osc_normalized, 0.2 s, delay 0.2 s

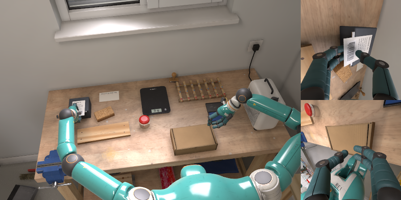R 434 -170 1036, 0 51 -86, -1 -86 -51, 13, tips 0 -15 146, 12 14 146, -12 14 146. L 674 546 964, 64 -1 -76, 76 -1 64, 21, tips 0 20 145, 12 -20 146, -12 -17 147. Base. Camera -310 202 2194, 64 -5 -77, -13 -99 -4

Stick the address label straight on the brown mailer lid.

[0.000, 0.000, 0.000, 0.000, 0.000, 0.000, 0.80, 0.000, 0.000, 0.000, 0.000, 0.000, 0.000, 0.000, 0.000, 0.000, -0.017, 0.000, 0.009, 0.000, 0.000, 0.000, 0.86, 0.000, -0.015, 0.000, 0.000, 0.014, 0.000, 0.000, 0.017, 0.000, 0.000, 0.000, 0.000]
